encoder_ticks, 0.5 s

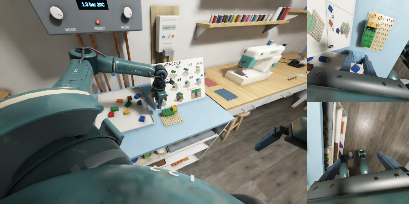R joints 99 41 -86 114 -80 96 -106, 394 -135 1008, 0 0 -100, 0 -100 0, 110. L joints 98 65 -111 104 -90 76 9, 439 341 872, 0 0 -100, -48 -88 0, 31. Torso joints 364. Base. Head 43 42. Camera 90 57 1298, 54 51 -67, 68 -73 0
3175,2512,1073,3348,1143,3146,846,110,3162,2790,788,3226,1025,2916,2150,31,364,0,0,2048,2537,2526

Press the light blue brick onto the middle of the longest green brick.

3175,2512,1073,3348,1143,3145,846,110,3116,2648,809,3122,1038,2887,2183,0,364,0,0,2048,2536,2526
